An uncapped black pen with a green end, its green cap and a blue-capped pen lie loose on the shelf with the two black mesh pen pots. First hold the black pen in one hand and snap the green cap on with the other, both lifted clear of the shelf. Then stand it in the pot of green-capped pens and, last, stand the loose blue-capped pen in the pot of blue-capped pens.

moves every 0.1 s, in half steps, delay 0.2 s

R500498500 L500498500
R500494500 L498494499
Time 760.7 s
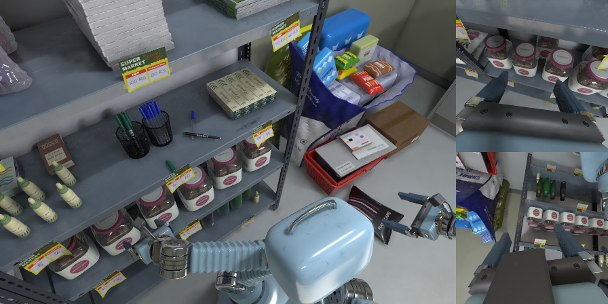C552 R621696346453562563437526427094e619699247 L430696328440562550571514569094e539689309

R497482501e500486500 L497484501e500486500
R497468501e500470500 L497470501e500470500
R499456502e500458500 L499456502e500458500
R500446500e500454504 L500446500e497454501
R498444499e500454504 L500448500e497456501
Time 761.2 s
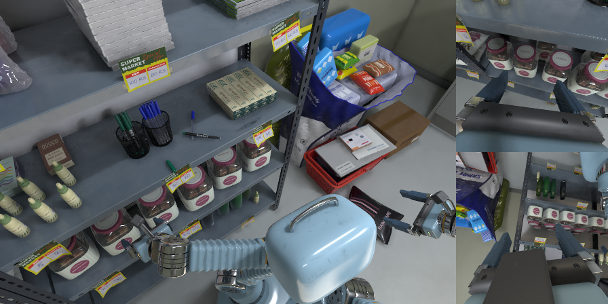C552 R621690346453562563437526427094e619694247 L430690328440562550571514569094e538684309

R498450499e499456502 L498452499e497456501
R498456499e500458500 L498456499e500456500
R499456502e501458498 L497458501e500456500
R499456502e501458498 L499458502e501458498
R500456500e500456500 L499456502e500458500
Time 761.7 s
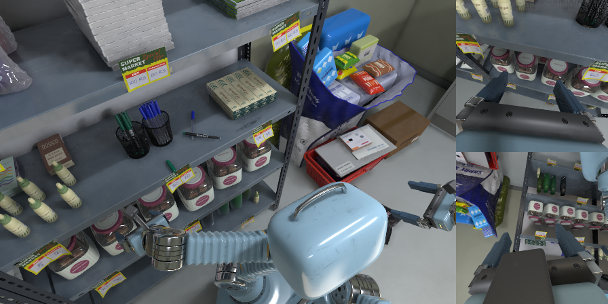C552 R621679346453562563437526427094e619685248 L430679328440562550571514569094e538674309

R498456499e498458499 L500456500e500458500
R498456499e498458499 L498458499e500458500
R497456501e500458500 L498458499e500458500
R499460502e501458498 L498460499e502458501
R499472502e501464494 L499472502e504462500
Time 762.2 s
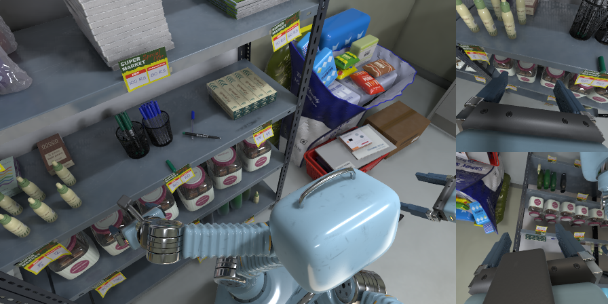C552 R621668346453562563437526427094e619674248 L430668328440562550571514569094e538663309

R498486499 L499486502
R498494499
hold
hold
hold
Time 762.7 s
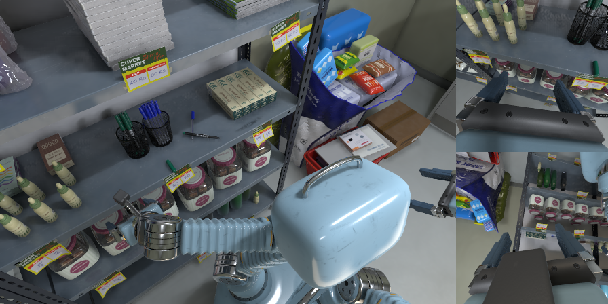C552 R621664346453562563437526427094e619667247 L430664328440562550571514569094e539656309

R490496506497498501460 L508498507500506496460
R478496515495496502460 L519500515499512493460
R460494528492492502460 L535502528501524487460e490494492
R445494538489488503460 L550502539500534479460e483490498
R430492548485484503500 L562502550501542473471e476488498
R420490554482480504500 L574502556500548470500e473488492
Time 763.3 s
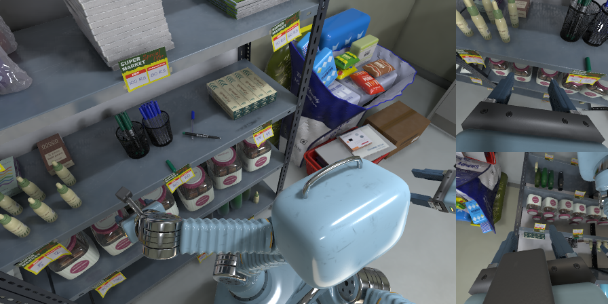C552 R617663349451564560439523425062e620665250 L434664331448565555578510562063e538656308

R415490559482480504500 L579500559500552470500e471486495
R415492559482482504500 L580500558500554470500e468486496
R415492559481482506500 L579500559500554470500e466488488
R416490557481480506500 L576500557500554470500e459490462
R417488555483480507500 L575498555501554473500e446492432
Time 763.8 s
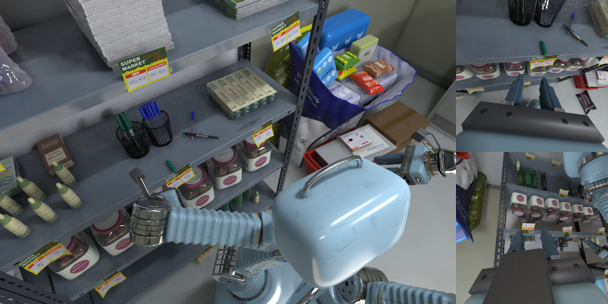C552 R597662363441570540451509413036e623655268 L453665345491573568596489525034e532653307

R417488555484482505500 L575496555501556473500e428496415
R417490555484482505500 L575496555500556475500e411496426
R416490557483482507500 L570496556500556475500e401494448
R416490557481482506500 L567498557501558478500e398490478
R419488556482482504500 L564498558502558480500e406486510
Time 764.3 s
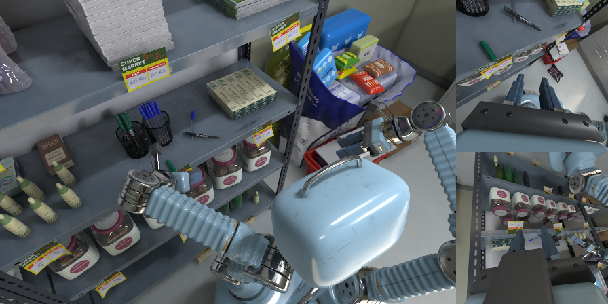C552 R576660378433572517467492406036e624650296 L472665360539570560592466479034e517651292

R419488556481480506500 L561498559501558485500
R422488555483482507500 L554498559502558488500
R430490548485484506500 L546498562505558491500
R439490540486486504500 L536500563507558495500
R457490529489490503500 L525502566510556503500
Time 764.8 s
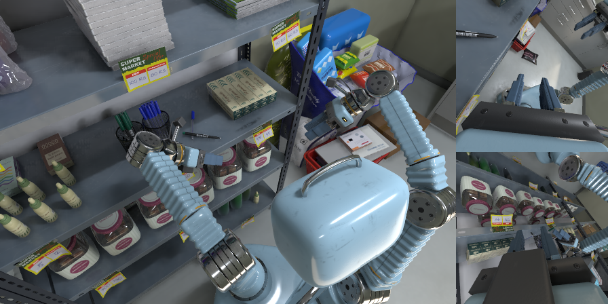C552 R555657393429570493484474405036e616653329 L488665375573561530564454438034e493648296

R472494519494492503500 L512506570513554509500
R487494507 L494508570517548519500
L476510569522542526500
L458510564527532533500
L444510561529524539500
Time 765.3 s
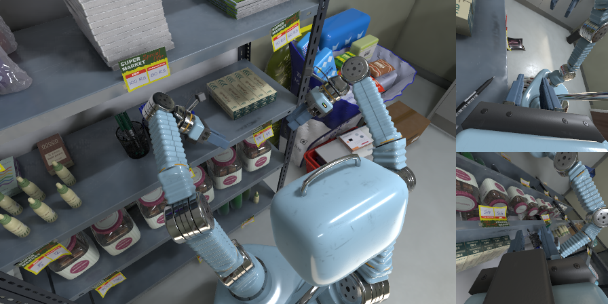C552 R544656400429568481493466406036e605660347 L493667393576565497528463411034e472649321

L438510550529514539500
L444508540527508533500
L456504526522504526500
L469500515514502519500
L484498505
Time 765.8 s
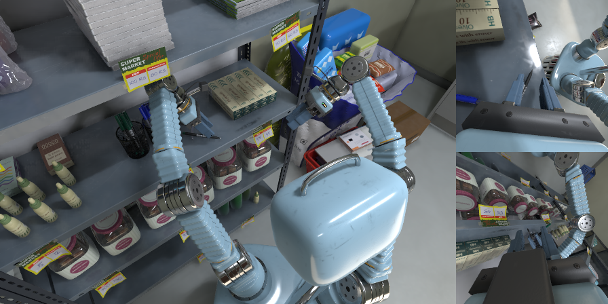C552 R544656400429568481493466406036e605660347 L479671408552585501516492402034e466654336

L496498500
hold
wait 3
R502496496 L502494496
R503494495 L505494496
L505494496
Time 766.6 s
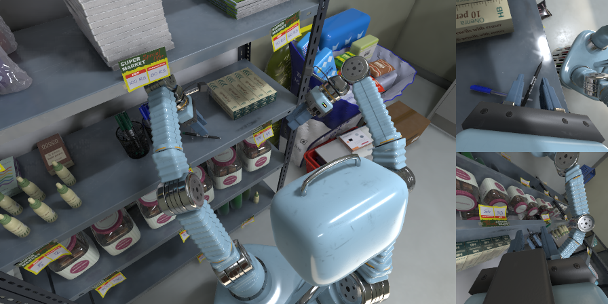C552 R544656400429568481493466406036e605660347 L475671410545589506515499401034e466654337

hold
hold
hold
L506506497502498501500
L512516495
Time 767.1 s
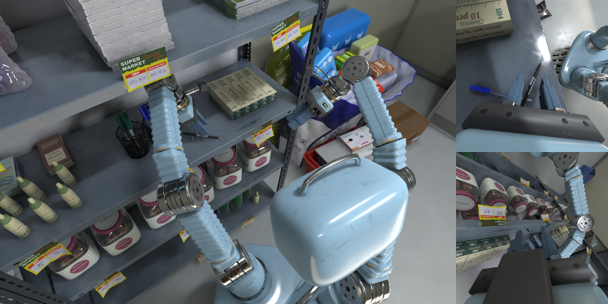C552 R544656400429568481493466406036e605660347 L475671410545589506515499401034e466654337

L517526493
L519530494
L514522496501498498500
L508512498
hold
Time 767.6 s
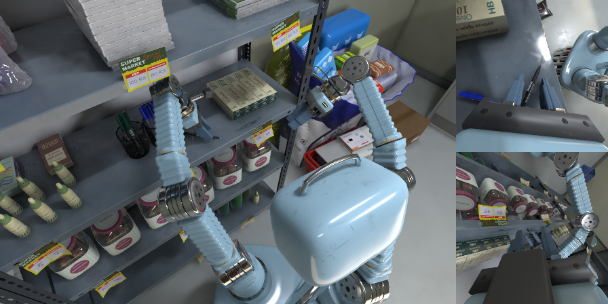C552 R544656400429568481493466406036e605660347 L479677409545589507516500401034e468652332

hold
hold
L501498498502500501466
hold
hold
hold
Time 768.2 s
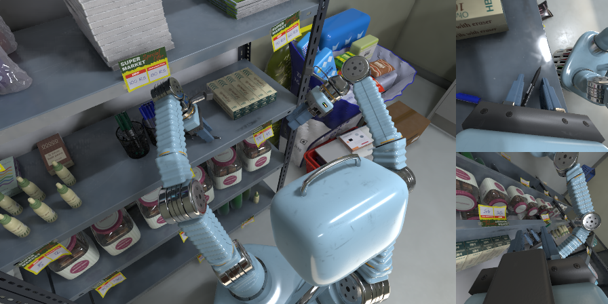C552 R544656400429568481493466406036e605660347 L479678409545589508517501401029e468651330

hold
hold
hold
hold
R501488489497506501500 L504488497
R501476478494512503500 L504480497
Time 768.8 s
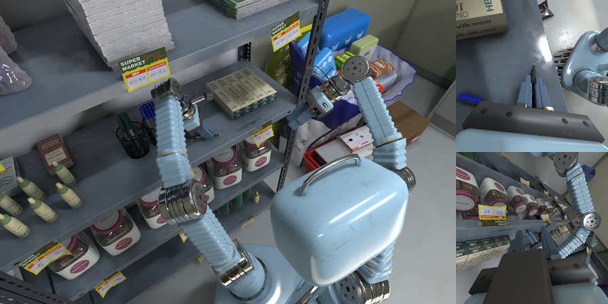C552 R544656400429568481493466406036e605660347 L479678409545589508517501401008e468651330

R502456458492520507500 L507472495504506500500
R502440446488528509500 L513468493510512499500
R503432440485532510500 L523466487517522498500
R502436442485530510500 L532468483524528497500
R502450455489524508500 L540476481532536495500
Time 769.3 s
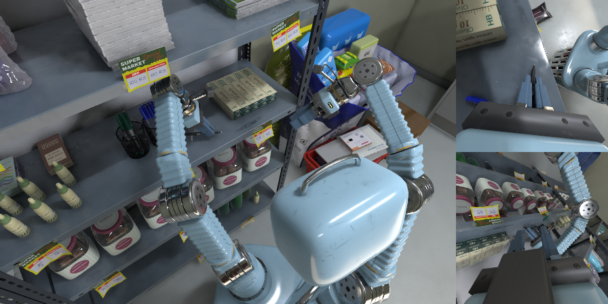C552 R544646391423563488479459411036e610655337 L481673409546588510511505401008e468651331

R503464470493516505500 L542480477537542495500
R501480485496508503500 L544482478539544496500
L546482478539544496500
L547482476538544493500
L546482475538544493500
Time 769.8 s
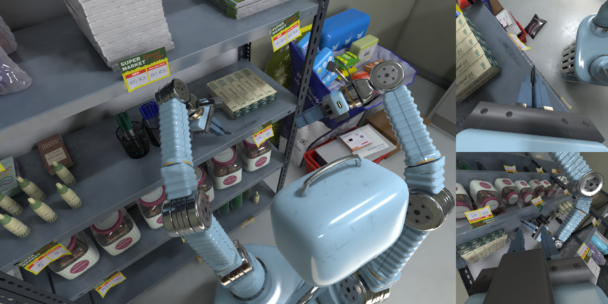C552 R544637383419558496468451419036e614651325 L491668404554582518478535409008e472649321

L546482475537544495500
L546482475539544496500
L546480475539544496500
L546480475537544495500e507500479
L545482472537544495500
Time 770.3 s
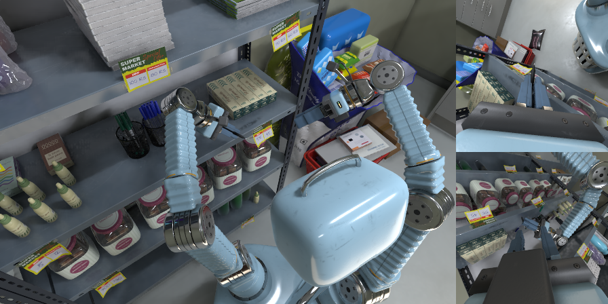C552 R544637383419558496468451419036e614651325 L503664398565573521449563441008e475648312

L545484472538544493500
L545482472540544494500
L545482472539544496500
L545482472537544495500
L545484472537544495500
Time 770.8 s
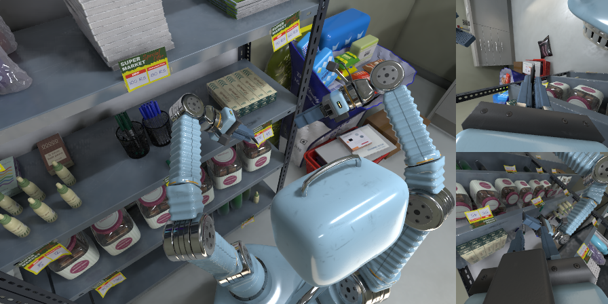C552 R544637383419558496468451419036e614651325 L515660391576563516438578489008e475649307

L543484471537544495500
L543482471539544496500
L543482471537544495500
L543484471537544495500
L543486471538544493500
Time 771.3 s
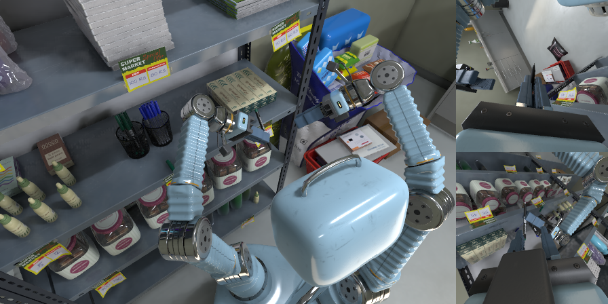C552 R544637383419558496468451419036e614651325 L526656385583556505447575539008e473649306

L541484470538544493500
L538486473534540496500
L531488476529532497500
L524490481522524498500
L516492488513516498500
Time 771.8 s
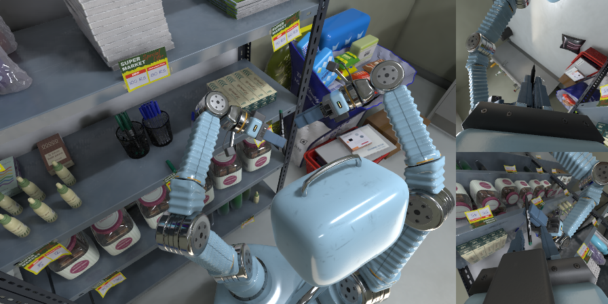C552 R544637384419558496468451419036e614651325 L537654378584553490472558576008e471650310

L507496495505508498500
L502498496503502499500
hold
hold
hold
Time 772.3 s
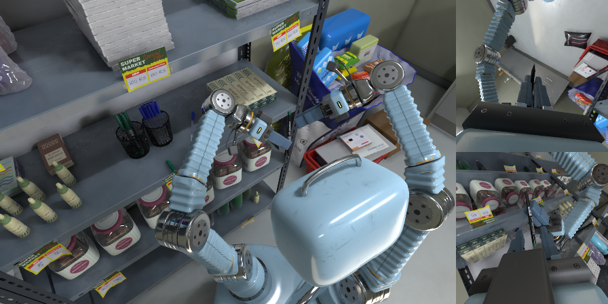C552 R544637383419558496468451419036e614651325 L539653376584553487481551584008e470650312

hold
L500496500
hold
L498498499
hold
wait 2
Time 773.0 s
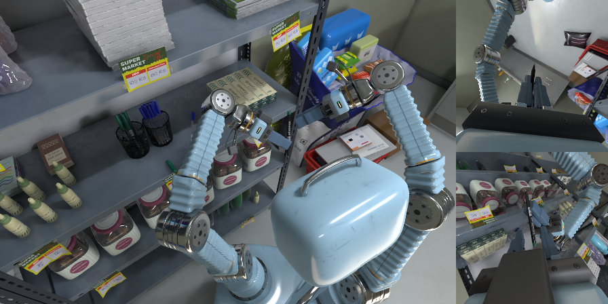C552 R544637383419558496468451419036e614651325 L539653376584553487480551584008e470650312

R494502499
R485508499
R474514497499500497500
R469516499
R470516500
R479510500
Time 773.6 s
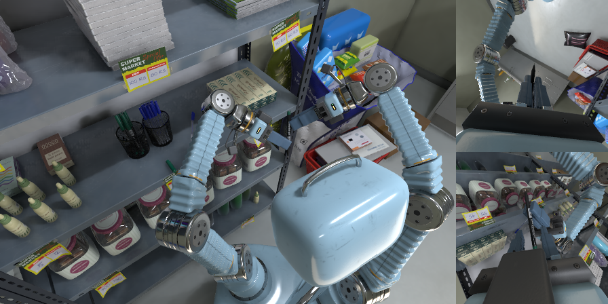C552 R540640384420559496468451419036e613651325 L539653376584553487480551583008e470650312

R492504498
hold
R501498498
R501496498500500500464
hold
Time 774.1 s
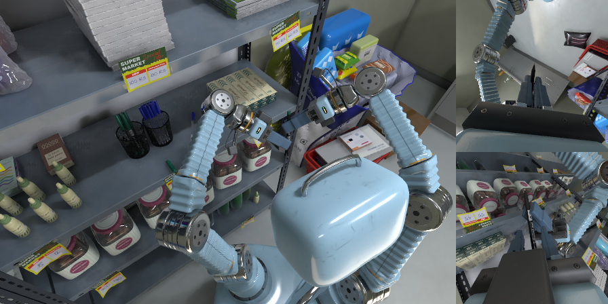C552 R537642384420559496468451419036e612650325 L539653376584553487480551583008e470650312

hold
hold
hold
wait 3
L501496498500500500521
hold
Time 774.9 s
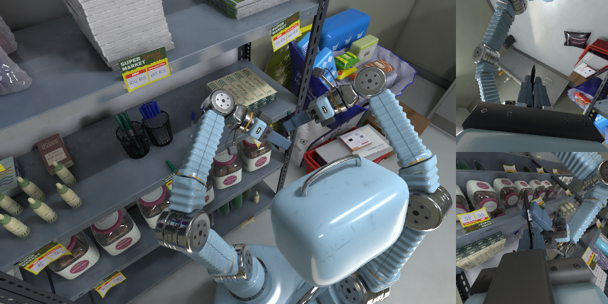C552 R537642384420559496468451419009e612651325 L539653376584553487480551583008e470650312

hold
R499498497
L497498496
L489498494
R504498497503496499500 L477502492504502502500
R507500499507494499500 L465508490510504508500
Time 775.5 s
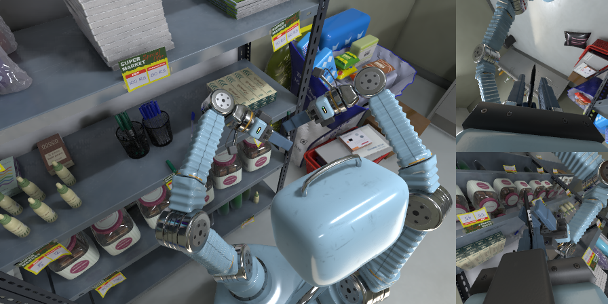C552 R537642384420559496468451419009e612650325 L539653376584553487480552583029e470650312

R511502501516488500500 L456520485516506516510
R517504502527482501500 L450534479524508522500
R524506502536474501500 L449544477532512529500
R529508505542468502500 L451550478539516537500e506506455
R531510506545466502500 L449550481540518540500
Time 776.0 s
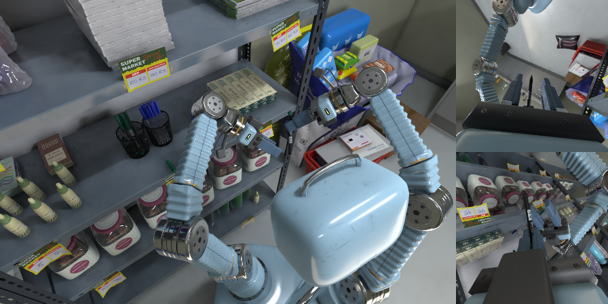C552 R539643384420560496475460412009e613651325 L529657373578562490479540589039e470650306

R532512504546466500500 L446544482539520542500
R532512504547466501500 L442536484536522543500
R531510506547466501500 L441530486535522544500
R531510506547466501500 L437524490534524546500
R532510504548464499500 L434518491531526547500
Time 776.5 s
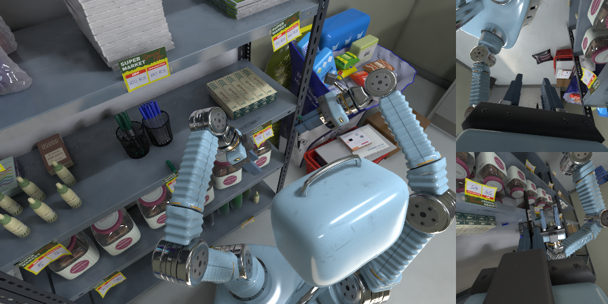C552 R547646386420561496504499400009e617651323 L515670369551586505489501599039e470653295

R531512506548464499500 L433512493530526546500
R532512508547464501500 L429506496527526547500
R531510506547466501500 L427498496526528548500e497514469
R532510504547466501500 L428492499523528549500
R530510503547466501500 L428488499523528549500
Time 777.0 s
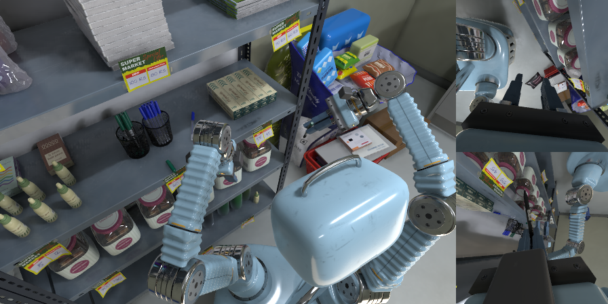C552 R555650388421561497533539414009e620651322 L498675367517596523517475595039e469656286

R531510506547464501500 L426484503521528550500
R531510506548464499500 L425478504521528550500
R531510506546466500500 L425472504518528551500
R531510506547466501500 L424468506515528552500
R531510506547466501500 L423464508515526552500
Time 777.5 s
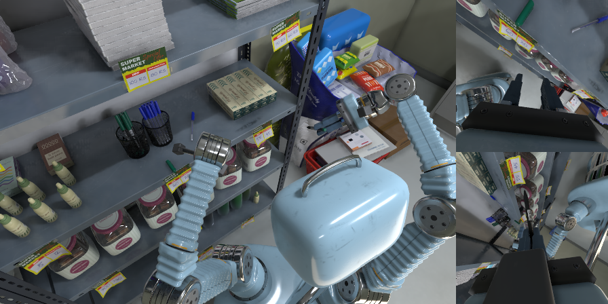C552 R563653390421561499554569452009e623652320 L478672368484590541552472581039e466661279

R531512506548464499500 L427464508514526549500
R531510506548464499500 L434464507512522545500
R531510506547466501500 L451472507509518534500
R529510505547466501500 L468478505505512523500
R529510505547466501500 L481486501504506514500
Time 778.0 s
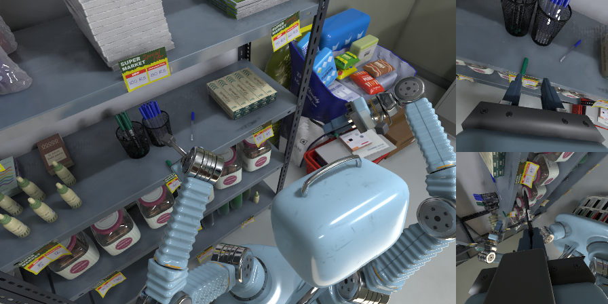C552 R571657392421561500561579503009e625652319 L459664370460571558577492563039e460667274

R531510506546464500500
R531510506546464500500 L498496499501500503500
R530510507547466501500
R529510505547466501500
R529510505548466499500
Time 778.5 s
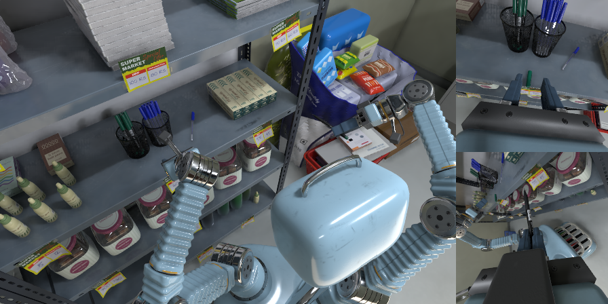C552 R579660394420560501551568553009e628653319 L454661371455564562581500558039e459669272

R531512506548464499500
R531510506547464501500
R529510505545468502500
R526508503540472502500
R520506502532478499500
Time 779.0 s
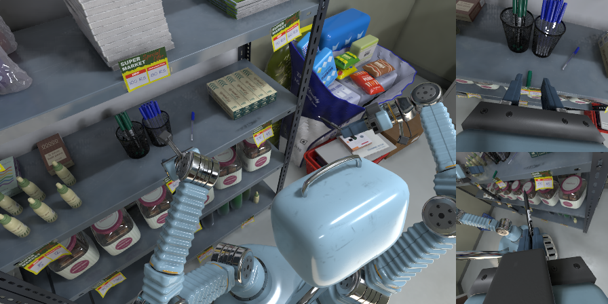C552 R587663396419559501528537589009e630654319 L454661371455564562581500558039e459668272

R514502503522484498500
R506500501512490500500
R503500499
hold
hold
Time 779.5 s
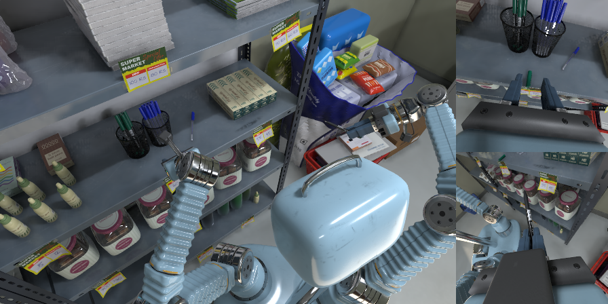C552 R591665397419558501511513598009e631655320 L455661371455564562581500558039e459668272

hold
hold
hold
R498496499
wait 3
L496506503
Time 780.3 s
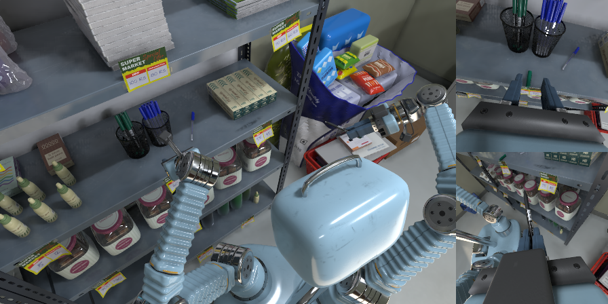C552 R591665397419558501511513599009e632655321 L455661371455564562581500558039e459668272

L492518507
L486534513501502498500
L483544518
L481548522
L482544520
L487536516
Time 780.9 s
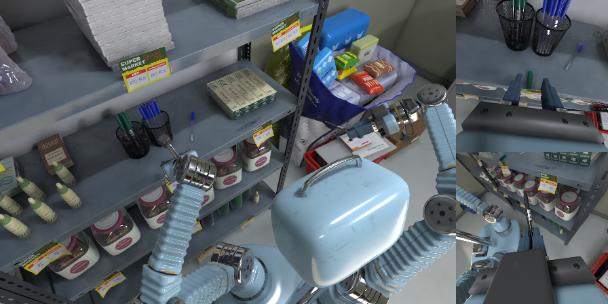C552 R591665397419558501511513599009e632655320 L452668374456564563582500557039e457670271

L490526510
L494514506
L498508504
hold
hold
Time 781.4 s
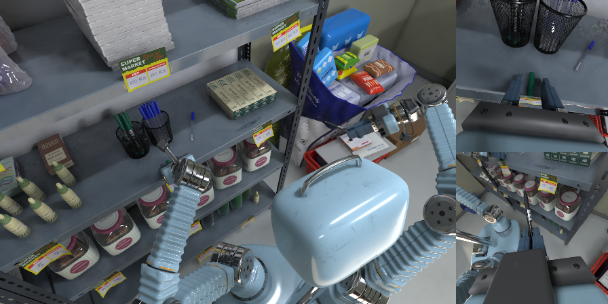C552 R591665397419558501511513599009e632655320 L449677378456564563582500557039e456672271

L499496497500500500460
hold
hold
hold
hold
